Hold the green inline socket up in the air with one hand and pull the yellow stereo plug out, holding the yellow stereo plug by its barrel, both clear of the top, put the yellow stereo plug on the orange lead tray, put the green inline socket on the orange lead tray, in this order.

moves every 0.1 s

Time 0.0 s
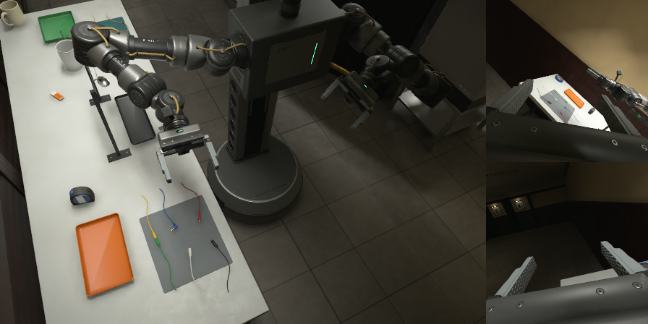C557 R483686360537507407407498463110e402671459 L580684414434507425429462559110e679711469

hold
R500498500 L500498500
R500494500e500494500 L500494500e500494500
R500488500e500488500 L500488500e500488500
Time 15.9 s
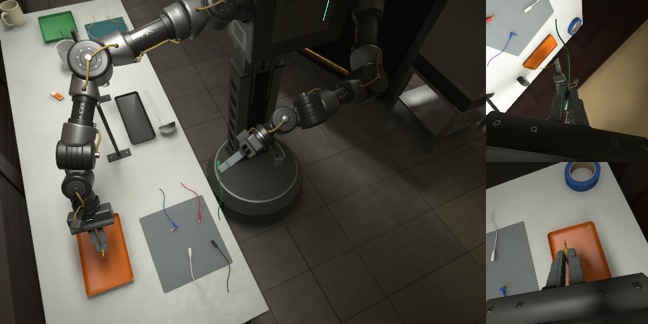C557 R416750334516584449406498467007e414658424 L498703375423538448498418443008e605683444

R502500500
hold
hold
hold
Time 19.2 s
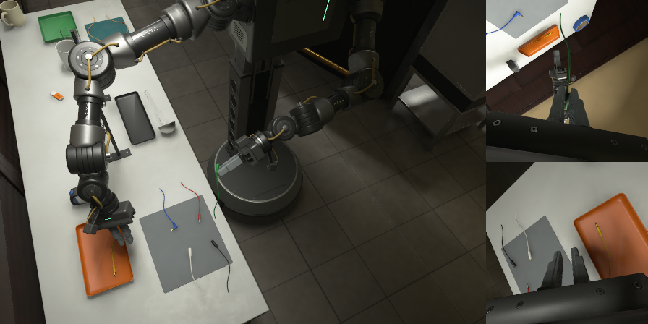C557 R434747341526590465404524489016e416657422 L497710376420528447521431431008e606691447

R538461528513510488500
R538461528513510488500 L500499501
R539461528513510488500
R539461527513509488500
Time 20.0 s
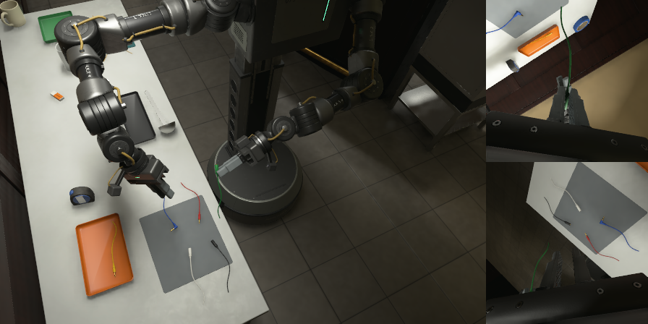C557 R465715363548587486418550528019e410647431 L497710376420528447521431431008e605691447

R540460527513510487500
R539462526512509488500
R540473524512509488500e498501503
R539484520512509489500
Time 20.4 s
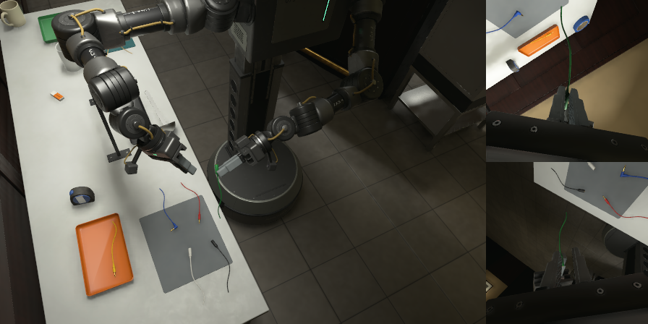C557 R481701374560580492433556548019e408645434 L497710376420528447521431431008e605691447

R525493512508506492500
R509498505
hold
hold
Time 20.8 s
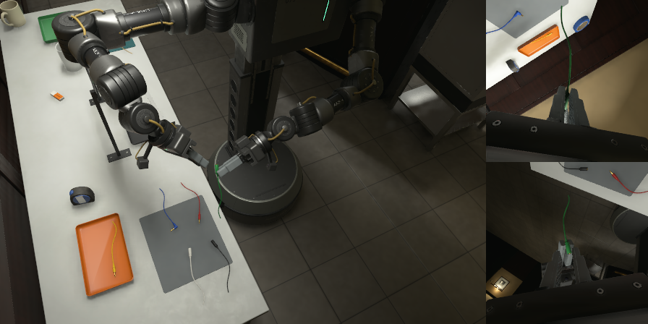C557 R487699377565576494439556556019e408646434 L497710376420529447521431431008e605691447

R505504502501505494500
R509508503502509487500
R509510504502511484500
R508509504502512484500
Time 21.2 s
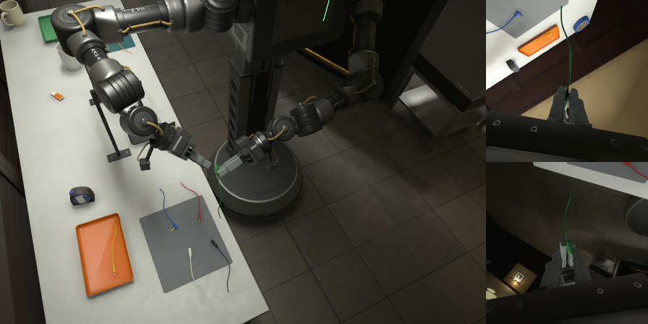C557 R490702378574566489453563562019e406645440 L497710376420529447521431431008e605691447

R509510504502512484500
R510509503501511485500
R510508502501508489500
R511505502501505493500
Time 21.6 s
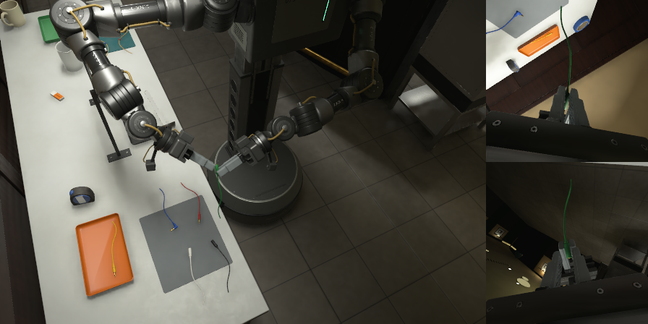C557 R494706379583551479476568569019e404645444 L497710376420529447521431431008e605691447

R508503501
R505502500
hold
hold
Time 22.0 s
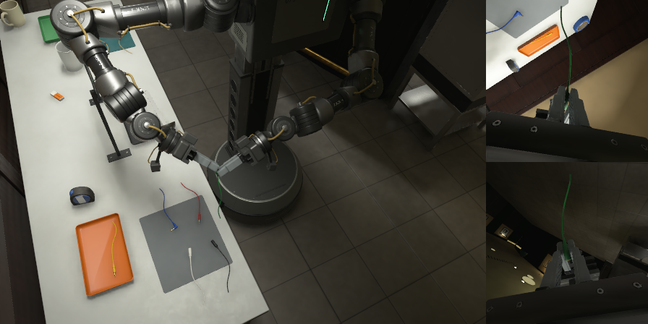C557 R496707379584549478479568570019e404645443 L497710376420529447521431431008e605691447

hold
R501499500500500500481
hold
hold
R500500500
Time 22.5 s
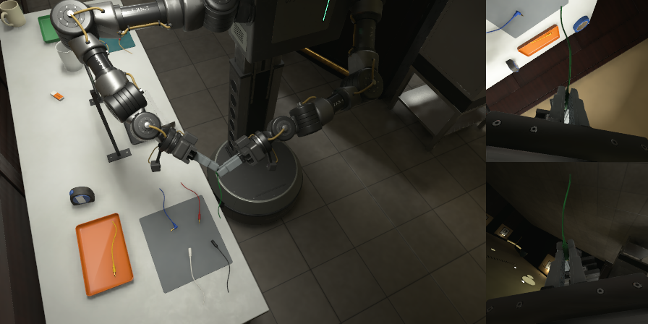C557 R496707379584549478479568570009e404645443 L497710376420529447521431431008e605691447

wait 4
L501500501500500500512
hold
hold
hold
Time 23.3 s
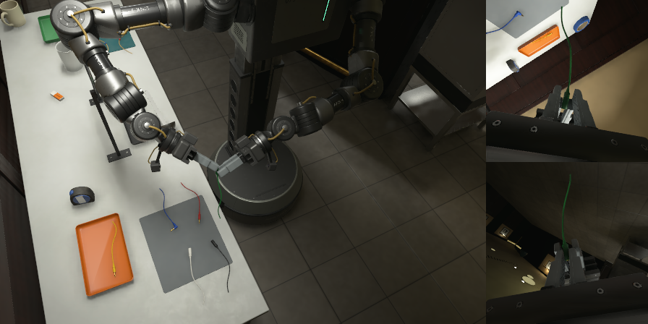C557 R496707379584549478479568570009e404645443 L497710376420529447521431431020e605691448

R490503498499500501500 L508499503
R473508493497499503500 L523498509
R458515489494497506500 L535495516
R454521488491496511500 L539489521
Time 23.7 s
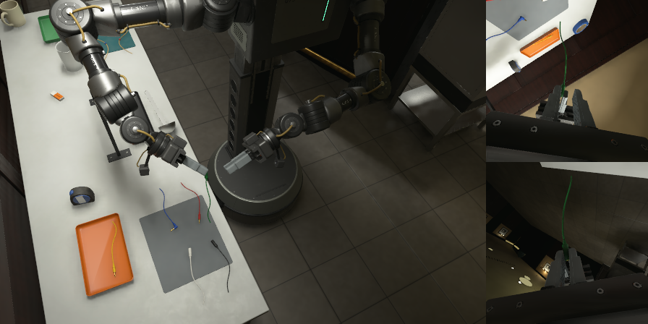C557 R486710376583552477475570567009e404644445 L505709380421529447522431431020e615693449

R453524488488495514500e498499504 L539484524
R452525487487495515500 L538482525
R451525487487495516500 L529486520e535497505
R452526487487495516500 L514492510e518496502
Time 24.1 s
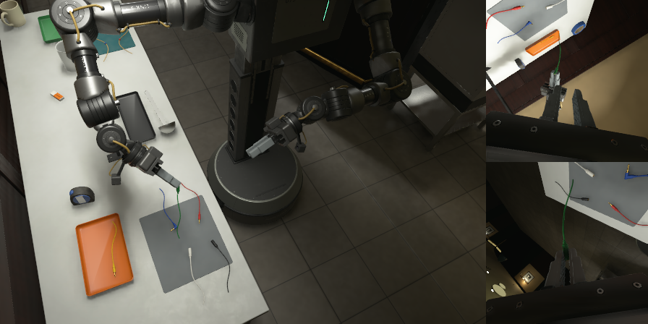C557 R469719371574561473458574553009e403644446 L518703389421529446522431431020e632694452

R452526486487495516500 L503497503
R451526485487495515500
R450525485487495515500
R451525486487495515500
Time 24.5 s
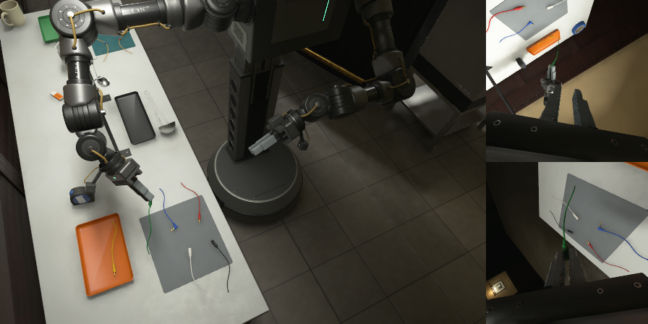C557 R446731364561571465437570533009e404644444 L520702390420529447521431431020e633694452

R452524487487496516500
R453523486487496516500
R451524486487495515500
R452524486487495515500
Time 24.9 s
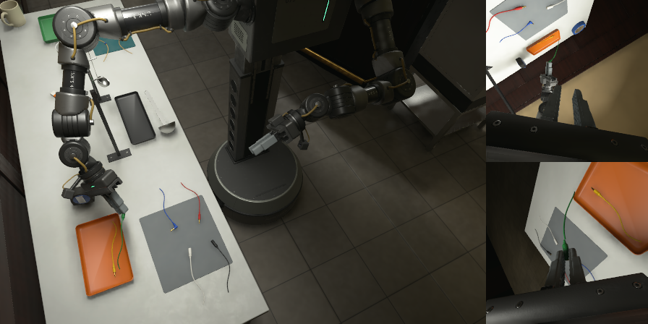C557 R426741358548575455421559515009e406647439 L520702390420529447521431431020e633694452

R452524486486496515500
R451524485486496515500
R462518489489496512500
R482508494
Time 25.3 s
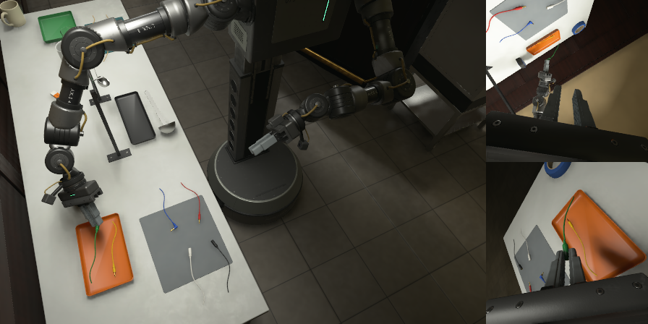C557 R408750353538575446411546501009e409654433 L520702390420529447521431431020e633694452

R496502499498500502500
L501500501
hold
R501499500
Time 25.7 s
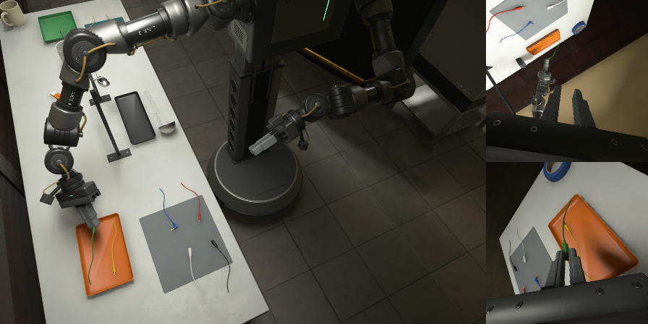C557 R406751352536574443409542499009e409655432 L520702390420529447521431431020e633694452

hold
hold
R501514503500499508500
R502528506500498515500
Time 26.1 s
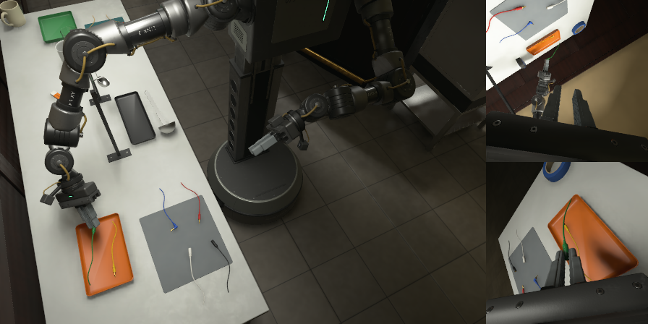C557 R406753352533575443408539499009e409655432 L520702390420529447521431431020e633694452

R503536508500498519500
R501536508500498519500
R501536508500498520500
R501535508501498519500
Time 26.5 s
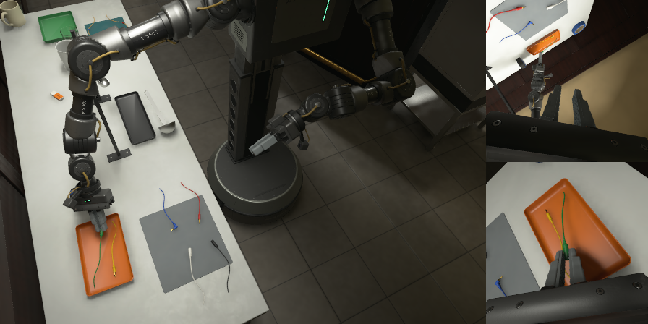C557 R407768355514582444401513495009e412659429 L520702390420529447521431431020e633694452

R501528506501499513500
R501519503500500507500
R500510501
R500505501e504502495
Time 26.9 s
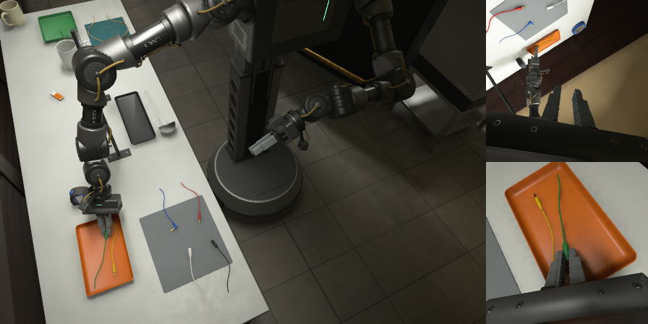C557 R407777357503583444400500494009e414664426 L520702390420529447521431431020e633694452

R500501500500500500500
hold
hold
hold
R500500501500500500510
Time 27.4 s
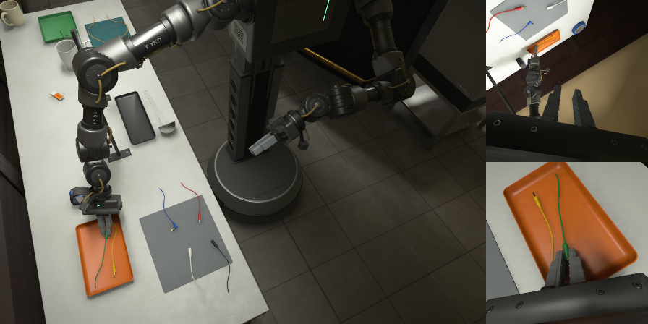C557 R407777357503583444400500494009e415664425 L520702390420529447521431431020e633694452

R500500501500500500508
hold
hold
hold
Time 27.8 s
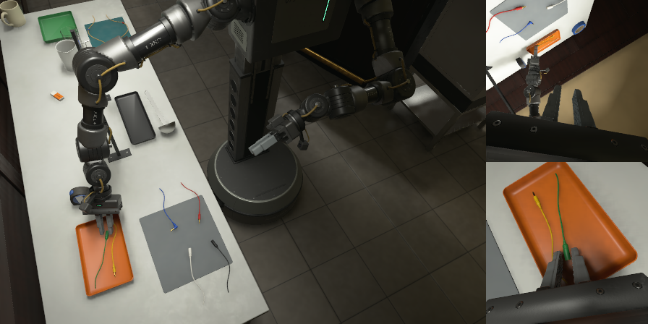C557 R407777357503583444400500494017e415664425 L520702390420529447521431431020e633694452

hold
R500488501
R500467503
R500451508500500500515
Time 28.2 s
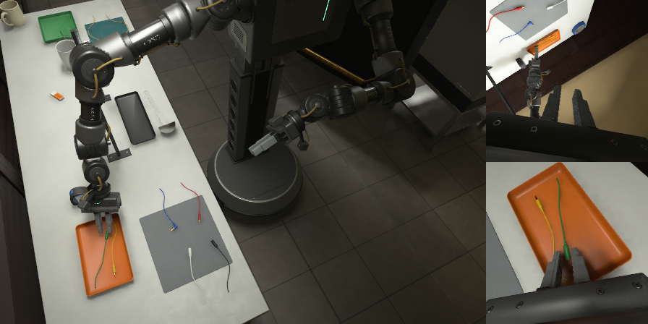C557 R407772357503583444400500494017e412659428 L520703390420529447521431431020e633694452

R500447517
R500449523500500500524
R499450525
R499461519
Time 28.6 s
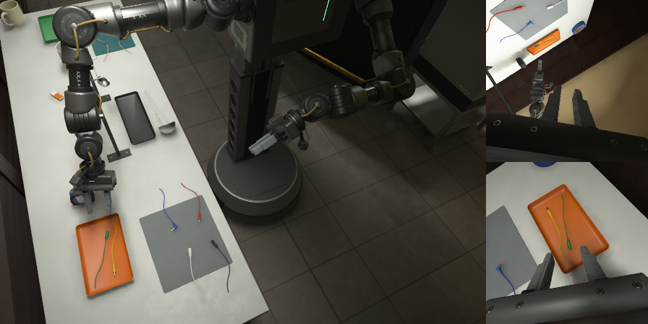C557 R406750366503583444400500495045e403644445 L520702390420528447521431431020e633694452

R500481510
hold
hold
hold
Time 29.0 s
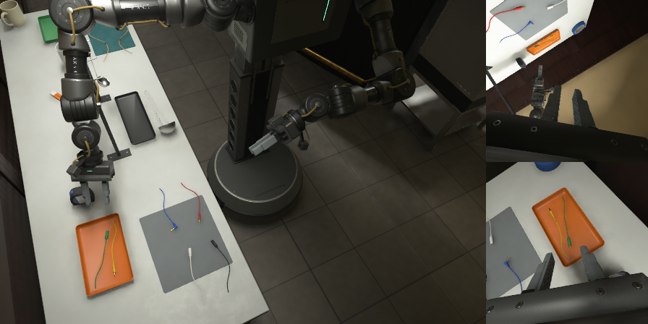C557 R406745368503583444400500495045e402641450 L520702390420529447521431431020e633694452

hold
hold
R500499502
hold
